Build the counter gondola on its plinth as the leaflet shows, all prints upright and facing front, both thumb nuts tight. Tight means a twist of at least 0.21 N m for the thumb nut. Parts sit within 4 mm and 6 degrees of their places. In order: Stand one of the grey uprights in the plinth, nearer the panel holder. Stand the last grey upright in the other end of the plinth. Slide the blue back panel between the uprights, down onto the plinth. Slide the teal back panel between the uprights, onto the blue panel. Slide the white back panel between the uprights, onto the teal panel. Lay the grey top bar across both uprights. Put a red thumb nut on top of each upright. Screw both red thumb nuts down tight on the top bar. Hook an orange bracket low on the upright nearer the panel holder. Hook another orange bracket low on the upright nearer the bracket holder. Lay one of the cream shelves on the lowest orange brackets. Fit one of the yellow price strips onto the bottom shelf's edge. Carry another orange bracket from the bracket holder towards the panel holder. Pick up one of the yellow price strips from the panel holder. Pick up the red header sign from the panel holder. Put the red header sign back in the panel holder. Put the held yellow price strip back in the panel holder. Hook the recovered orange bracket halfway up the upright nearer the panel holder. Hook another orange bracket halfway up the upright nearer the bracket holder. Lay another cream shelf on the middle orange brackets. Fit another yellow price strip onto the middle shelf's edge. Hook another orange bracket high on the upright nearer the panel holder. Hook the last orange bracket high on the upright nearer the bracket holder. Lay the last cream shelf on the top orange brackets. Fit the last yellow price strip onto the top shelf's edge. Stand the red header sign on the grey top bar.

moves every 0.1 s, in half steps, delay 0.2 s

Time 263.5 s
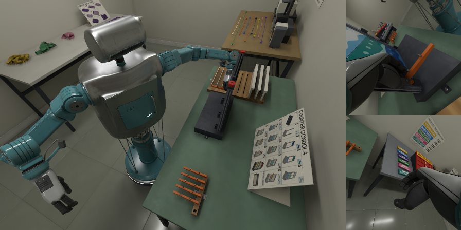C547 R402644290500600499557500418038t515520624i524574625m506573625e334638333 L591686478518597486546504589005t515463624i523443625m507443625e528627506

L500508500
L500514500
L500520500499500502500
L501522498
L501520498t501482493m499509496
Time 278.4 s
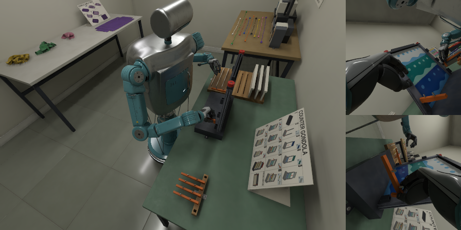C547 R551682403561579502539468586005t515537623i524558625m506557625e449675383 L574667504523550416487587548019t515470624i523437625m506436625e495655549

hold
hold
R500500500
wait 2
R510504497500496504500
R515508495500492506500
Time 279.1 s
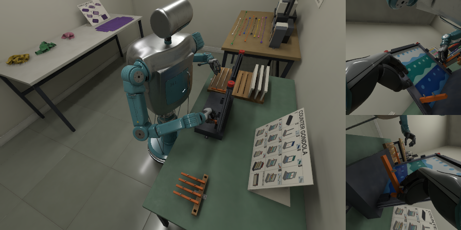C547 R552683402561579503538467586005t515537623i524558625m506557625e449675382 L574667504523550416487587548019t515470624i523437625m506436625e495655549

R512508496
R503508497
R499506497
R498504495
R498502495497500501500
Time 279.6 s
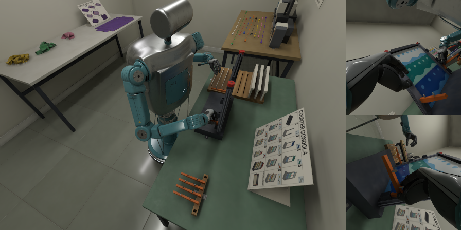C547 R553685402559581505536468588005t515537623i524558625m506557625e452674381 L574667504523550416487587548019t515470624i523437625m506436625e495655549

R499500497494500504500
R504498506485500511500
R508498512476500519500
R511498515471500521500
R511498515471500519500
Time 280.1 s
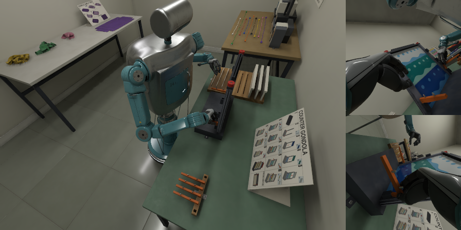C547 R554685402551586494538484591005t515537624i524558625m506557625e456673379 L574667504523550416487587548019t515470624i523437625m506436625e495655549

R508500514476500517500
R506502511482500513500
R504504506493500508500
R501506503501500503500
R500506500
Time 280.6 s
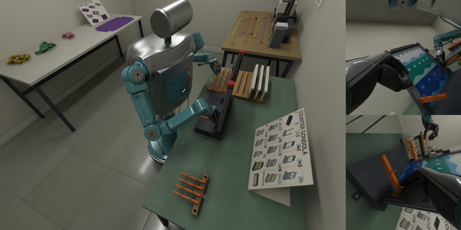C547 R555685404541589480539503592005t515537623i524558625m506557625e466670378 L574667504523550416487587548019t515470624i523437625m506436625e495655549

hold
hold
hold
R500506500502500501500
R500512500
R500518500502500501500e496508509
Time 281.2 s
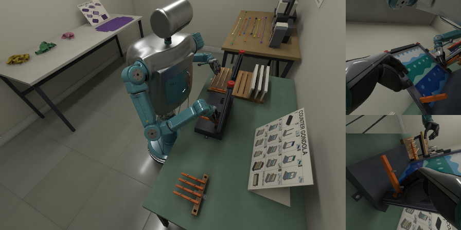C547 R555686404541589481539502592005t515537623i524558625m506557625e465670378 L574667504523550416487587548019t515470624i523437625m506436625e495655549

R500520500t500515495i498492498m500492497
R500518500502500501500
R500512500
R500506500
hold
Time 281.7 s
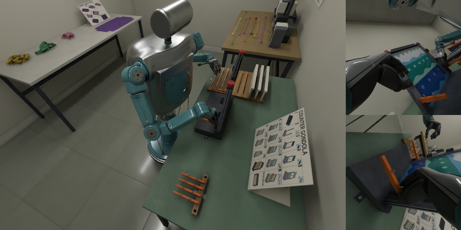C547 R555691404540590482539500592005t515537624i523557625m507557625e464671380 L574667504523550416487587548019t515470624i523437625m506436625e495655549

hold
R500504500
R500506500
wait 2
Rt500508497i499496498m500496498 Lt500503500i500497500m500497500
Rt501500500i500500501m500499500
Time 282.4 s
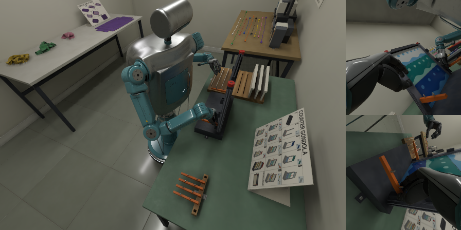C547 R555691404541590482539500592005t515537624i523557625m507557625e463672380 L574667504523550416487587548019t515470624i523437625m506436625e495655549

Rt500499500i500501500m500501500
Rt500499500i500502500m500502500
Rt500498500i500502500m500503500
Rt500498500i500503500m500503500
Rt500495500i500504500m500505500
Rt500496500
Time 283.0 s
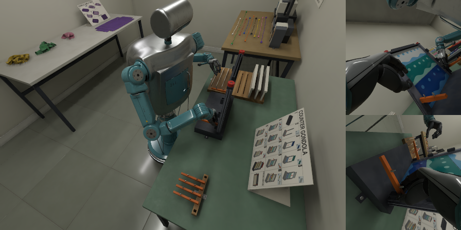C547 R555692404540590482539501592010t515534624i523560626m507560625e463672380 L574667504523550416487587548025t515473624i523434625m506433625e495655549

Ri501502500
Ri501501500
R499496502 L503504499503498499500
R495488502 L506508496503494497500
R490476505 L514518490508488497500
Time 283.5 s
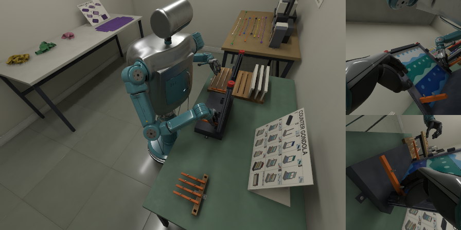C547 R555692405540590482539501592019t514530624i524563625m507564625e463672380 L575667504523551417487586549025t515473624i523434625m506433625e495655549

R485468505 L523530485513482494500
R487468506 L532538482519476490500e489508483
R490478505 L540542479521472489500e489496496
R495488502 L545540478523470491500e495488507
L551536479524470492500e502494507
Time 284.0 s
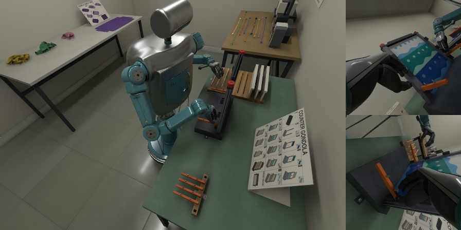C547 R552685406540590482539500592019t514530624i524564626m507564625e464671378 L582675500540558430483580557025t515473624i523434625m506433625e493656546

L560530482526470495500e513504505
R500500500 L568524483527470497500e525508512
L578516487526470499500
L588508489527470502500e572486558
L585502492524472505500e590474567
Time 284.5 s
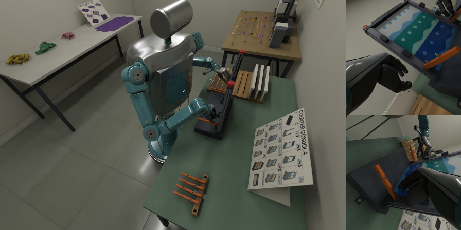C547 R551684406540590482539501592019t514530624i524564626m507564625e464671378 L600684497558570458468566568025t515473624i523434625m506433625e499657550

L573492494516480504500e574500530
L565488497511484504500
L568492500514482508500
L586492505515478512500
L605488512514474518500
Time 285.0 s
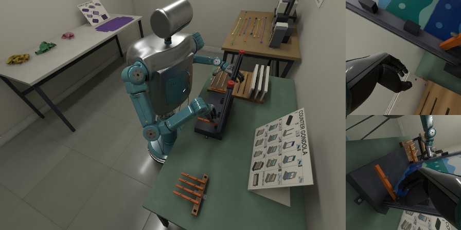C547 R551684406540590482539501592019t514530624i524564626m507564625e464671378 L620683497559578481452553570025t515473624i523434625m506433625e517662553

L613484517512472524500e627550431
L612484519511474528500e638528435
L610484521508478531500
L607486524505480532500
L599490527501480532500
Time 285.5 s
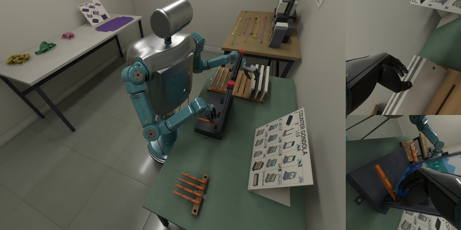C547 R552684406540590482539501592019t514530624i524564626m507564625e464671378 L648680502541591500427533561025t515473624i523434625m506433625e550672538

L591494526498482533500
L584496528496484533500
L575498527495486530500
L561498521495488524500
L547500518497492518500
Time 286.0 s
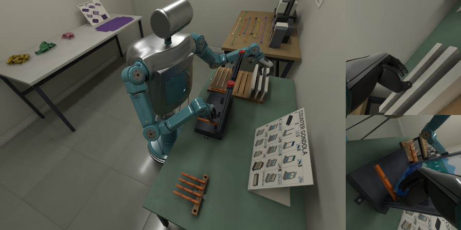C547 R552684406540590482539501592019t514530624i524564626m507564625e464671378 L671679510512599502412509547025t515473624i523434625m506433625e579657533

L532500512498494512500
L519500507499496508500
L509500504
hold
hold
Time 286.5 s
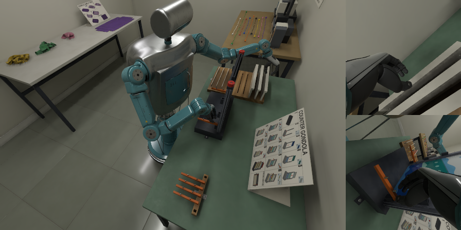C547 R552684406540590482539501592019t514530624i524564626m507564625e464671378 L678679513500600500409500542025t515473624i523434625m506433625e588648530

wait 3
L498514499
L499528497
L499542497
L498548499
L500540500
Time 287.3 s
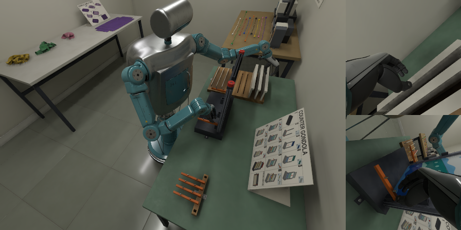C547 R552684406540590482539501592019t514530624i524564626m507564625e464671378 L678684512500600500409500542025t515473624i523434625m506433625e587650530

L500526500498500499500
L501512498
L500504500
hold
hold
